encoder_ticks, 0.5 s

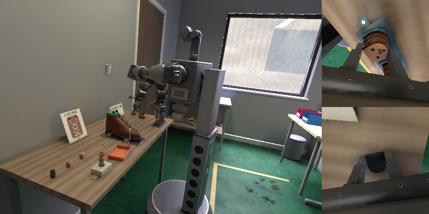R joints 82 13 -117 72 -43 -10 -59, 639 -106 16, 30 16 -94, 48 -88 0, 38. L joints 86 -13 -114 115 -70 -13 95, 298 -25 65, 0 0 -100, 85 -52 0, 51. Torso joints 804. Base. Camera -401 1191 544, 47 -84 -26, -85 -51 9
2977,2198,720,2867,1554,1936,1374,38,3029,1901,749,3355,1251,1900,3128,51,804,0,0,2048

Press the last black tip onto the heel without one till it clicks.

2977,2198,720,2866,1555,1937,1374,35,3019,1901,740,3345,1255,1893,3119,66,804,0,0,2048
